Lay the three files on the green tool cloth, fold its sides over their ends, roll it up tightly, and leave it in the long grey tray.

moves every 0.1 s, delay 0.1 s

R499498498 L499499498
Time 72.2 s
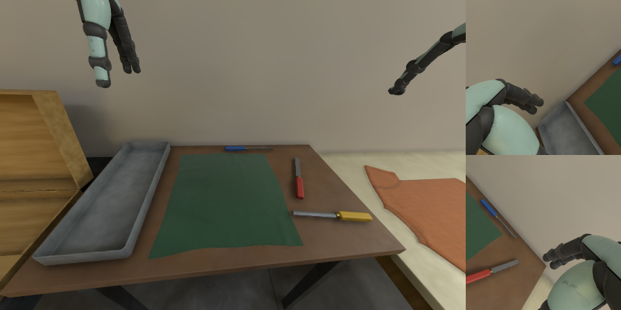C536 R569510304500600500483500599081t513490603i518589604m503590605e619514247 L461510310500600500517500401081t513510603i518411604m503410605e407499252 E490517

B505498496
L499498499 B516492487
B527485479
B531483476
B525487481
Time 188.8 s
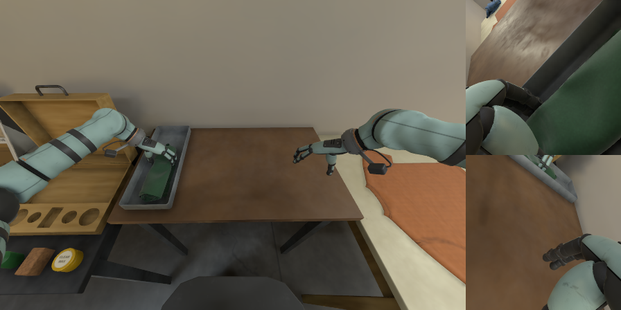C549 R560594323500600500414500551081t512490603i518589604m503589606e628541257 L433615343498600500400498496067t513501605i518421606m503421605e384568277 E500539

Lt500502500i500498500m500494500
hold
L500497499
L500494499500500500500
L500487499m500501500
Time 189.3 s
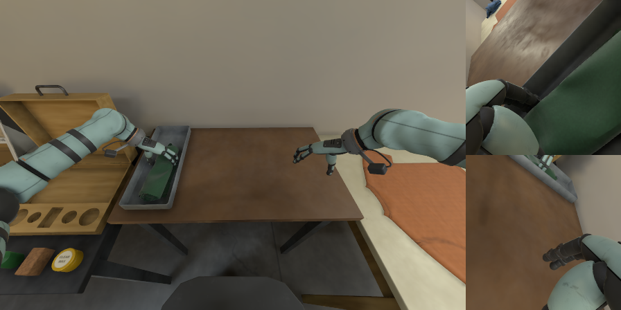C549 R560594323500600500414500551081t512490603i518589604m503589606e628541257 L433615343498600500400498496076t512505605i518417606m503415605e384568277 E500539

L500481499m500503500
L501476498
L501473496t500501500i500499500m500501500
L503470492t500506499i500494499m500494500
L506465488
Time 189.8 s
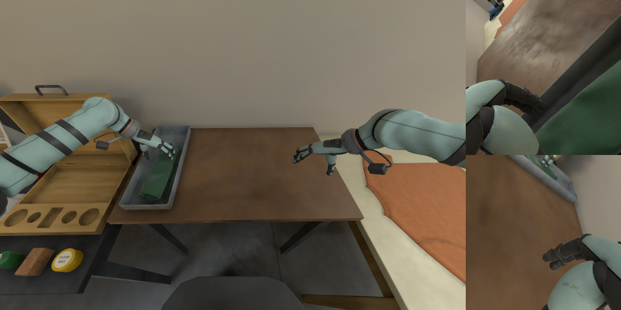C549 R560594323500600500414500551081t512490603i518589604m503589606e628541257 L433605342498600500400498496075t512505605i518417606m503417605e383562277 E500539

L508462484i500496499
L509461481
L507468483
L505478488
L503487494
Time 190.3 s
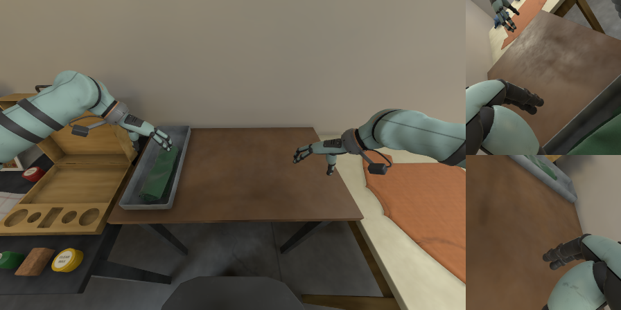C549 R560594323500600500414500551081t512490603i518589604m503589606e628541257 L437585334498600500400498496081t513510603i518411604m503411605e378552273 E500539

hold
hold
hold
L500499498
hold
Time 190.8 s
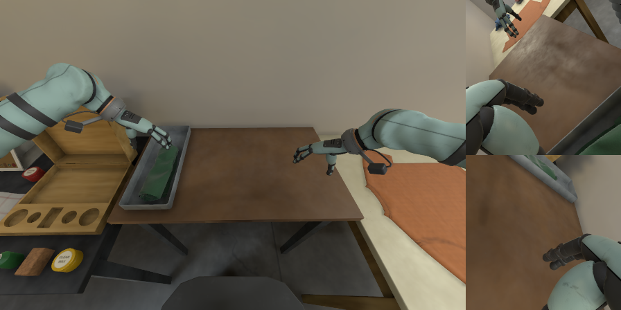C549 R560594323500600500414500551081t512490603i518589604m503589606e628541257 L438583333498600500400498496081t513510603i518411604m503411605e378551273 E500539

hold
hold
hold
hold
hold
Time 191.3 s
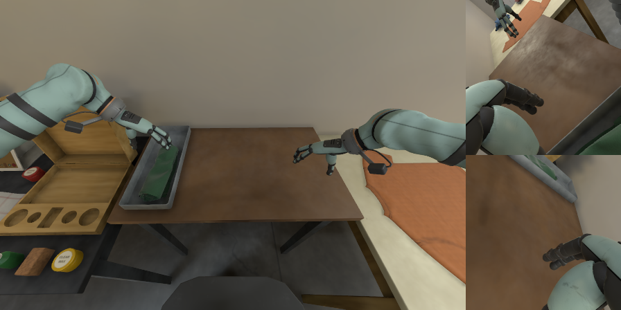C549 R560594323500600500414500551081t512490603i518589604m503589606e628541257 L438583333498600500400498496081t513510603i518411604m503411605e378551273 E500539

hold
hold
hold
hold
hold
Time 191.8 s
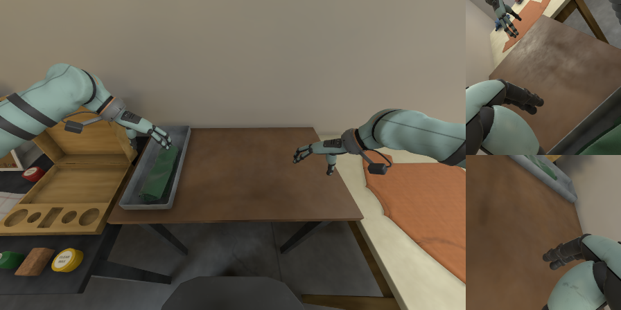C549 R560594323500600500414500551081t512490603i518589604m503589606e628541257 L438583333498600500400498496081t513510603i518411604m503411605e378551273 E500539

done
